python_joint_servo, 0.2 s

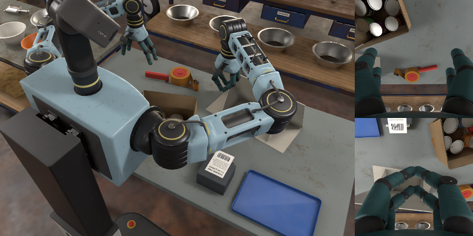R joints 89 39 -78 95 90 -101 -40, 497 -158 1134, 0 0 -100, -9 100 0, 0, tips 19 -3 130, 19 6 131, -19 5 130, -19 -4 130. L joints 81 52 -68 105 89 -106 -33, 463 221 1135, -1 0 -100, -9 100 0, 112, tips 19 66 131, 19 -66 131, -19 -66 131, -19 67 131. Torso joints 805. Base. Camera -264 -500 1839, 55 40 -73, 58 -81 -1
right.servo_j([1.557, 0.683, -1.365, 1.651, 1.573, -1.766, -0.694])
right.gripper.move(0.000)
right.move_thumb(0.019, -0.003, 0.130)
right.move_index(0.019, 0.006, 0.131)
right.move_middle(-0.019, 0.005, 0.130)
right.move_ring(-0.019, -0.004, 0.130)
left.servo_j([1.420, 0.902, -1.192, 1.838, 1.551, -1.851, -0.568])
left.gripper.move(0.112)
left.move_thumb(0.019, 0.066, 0.131)
left.move_index(0.019, -0.066, 0.131)
left.move_middle(-0.019, -0.066, 0.131)
left.move_ring(-0.019, 0.067, 0.131)
torso.move(0.805)
base.move(0.000, 0.000, 0.000)

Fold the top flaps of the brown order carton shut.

right.servo_j([1.557, 0.690, -1.364, 1.662, 1.575, -1.766, -0.690])
right.move_thumb(0.018, 0.019, 0.116)
right.move_index(0.019, -0.027, 0.107)
right.move_middle(-0.019, -0.026, 0.108)
right.move_ring(-0.019, 0.026, 0.107)
left.servo_j([1.421, 0.904, -1.191, 1.846, 1.553, -1.852, -0.561])
left.gripper.move(0.111)
left.move_ring(-0.019, 0.066, 0.131)
base.move(-0.004, -0.009, 0.031)
